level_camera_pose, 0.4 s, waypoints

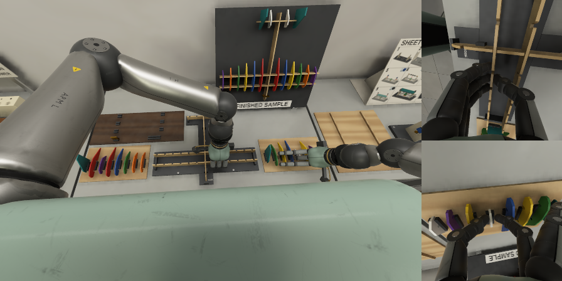R 390 657 245, -16 93 33, -99 -13 -11, 8, tips 0 -14 145, 23 101 130, 0 13 147, -23 102 130. L 28 640 221, -1 99 -13, -6 13 99, 0, tips 0 10 144, 23 -7 147, 0 -7 146, -23 -7 146. Base. Camera 683, 0 89 45, 100 0 0
R598664311484593533401487489008t500500500i500500500m500500500r500500500 L507660305499599487494513599000t500500500i500500500m500500500r500500500 B500500500

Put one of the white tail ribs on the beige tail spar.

R598664311484593533401486489000t500506500i500502498m500493499r500501499 L507660305499599487494513599002t500502500i500498500m500498500r500498500
